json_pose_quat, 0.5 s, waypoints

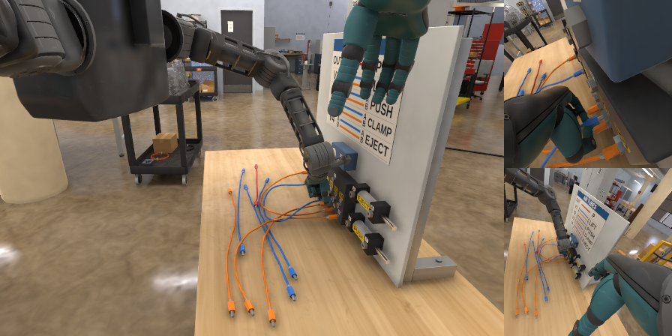R 511 -244 513, -17 7 -98, 39 92 0, 96, tips 15 -12 123, 21 106 124, 4 106 125, -13 107 122. L 498 321 63, 27 -8 -96, 36 -92 18, 0, tips 18 -36 105, 19 -58 107, 6 -45 63, -10 -43 56. Base. Camera 478 -629 575, -22 90 -38, 97 24 0
{"right": {"position": [0.511, -0.244, 0.513], "rotation": [0.089, -0.198, -0.976, -0.017], "gripper": 0.096, "thumb": [0.015, -0.012, 0.123], "index": [0.021, 0.106, 0.124], "middle": [0.004, 0.106, 0.125], "ring": [-0.013, 0.107, 0.122]}, "left": {"position": [0.498, 0.321, 0.063], "rotation": [0.066, 0.970, 0.195, 0.126], "gripper": 0.000, "thumb": [0.018, -0.036, 0.105], "index": [0.019, -0.058, 0.107], "middle": [0.006, -0.045, 0.063], "ring": [-0.010, -0.043, 0.056]}, "base": [0.000, 0.000, 0.000]}

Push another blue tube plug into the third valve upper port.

{"right": {"position": [0.512, -0.243, 0.513]}, "left": {"position": [0.508, 0.326, 0.067], "rotation": [0.067, 0.971, 0.188, 0.129], "thumb": [0.021, -0.055, 0.093], "index": [0.022, -0.039, 0.095]}}
